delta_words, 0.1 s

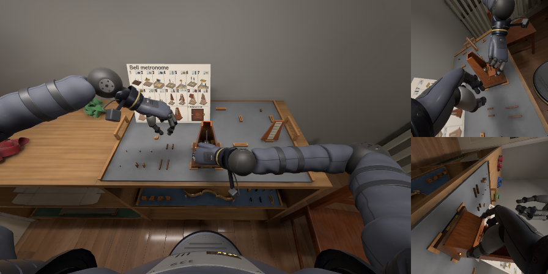R 2 493 323, 3 72 70, -100 4 1, 58, tips 14 -4 125, 15 93 126, 7 45 62, -10 43 56, -22 42 51. L -146 383 348, 0 100 0, -97 0 -25, 13, tips 15 -33 124, 24 -60 125, 6 -61 126, -10 -40 66, -22 -39 60. Base. Head 0 50. Camera 1411, 0 77 64, 100 0 0

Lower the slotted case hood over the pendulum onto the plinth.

R right 1 up 9 tipaway 0 close 15t503539499i503463497m500500500r500500500l500500500 L right 0 close 1t500500500i500500500m500500500r500500499l500500500 B500500500 E501500
